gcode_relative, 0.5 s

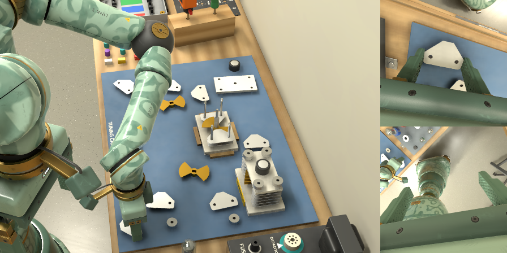R 385 -221 1308, -1 0 -100, 0 -100 0, 110. L 358 52 886, 0 0 -100, -54 84 0, 61. Base. Camera 663 -512 1864, -20 65 -73, 95 30 0

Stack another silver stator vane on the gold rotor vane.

T2 G91 G1 X8.1 Y32.1 Z68.6 A0.1 B0.2 C8.2 S51.1
